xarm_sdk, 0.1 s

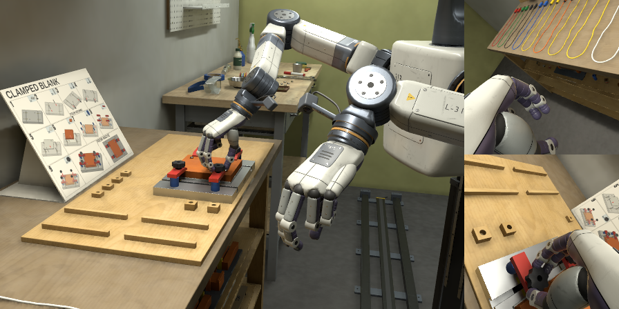R 525 -165 88, 3 1 -100, 98 19 3, 25, tips 15 28 124, 25 68 125, 7 68 125, -10 43 56, -22 42 51. L 504 412 167, 4 0 -100, -85 -53 -4, 32, tips 15 -23 124, 23 -70 126, 6 -70 125, -10 -40 66, -22 -39 59. Base. Camera 752 1081 494, -20 -94 -29, -98 20 3
right.set_servo_cartesian([525.0, -165.0, 87.7, 178.1, -0.3, 100.7])
right.set_gripper_position(218)
right.move_thumb(15.4, 28.0, 123.9)
right.move_index(24.6, 67.6, 125.2)
right.move_middle(6.6, 67.6, 124.9)
right.move_ring(-10.1, 43.2, 55.6)
right.move_little(-21.8, 41.8, 50.6)
left.set_servo_cartesian([504.5, 412.2, 166.6, -177.9, -1.0, -58.1])
left.set_gripper_position(284)
left.move_thumb(14.8, -23.3, 124.5)
left.move_index(23.5, -70.4, 125.8)
left.move_middle(6.2, -70.3, 125.4)
left.move_ring(-10.0, -40.2, 65.7)
left.move_little(-21.6, -39.4, 59.5)
base.move(0.0, 0.0, 0.0)

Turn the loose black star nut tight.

right.set_servo_cartesian([526.0, -163.4, 86.7, 178.0, 0.2, 71.2])
right.set_gripper_position(82)
right.move_thumb(19.4, 58.0, 111.9)
right.move_index(21.2, 51.7, 120.2)
right.move_middle(5.9, 53.5, 119.1)
right.move_ring(-10.4, 42.8, 55.2)
right.move_little(-21.2, 41.4, 51.2)
left.set_servo_cartesian([504.9, 412.8, 166.3, -177.9, -1.1, -58.1])
left.set_gripper_position(281)
left.move_thumb(15.0, -23.3, 124.5)
left.move_middle(6.2, -70.3, 125.5)
left.move_ring(-10.0, -40.2, 65.8)
left.move_little(-21.5, -39.6, 58.8)
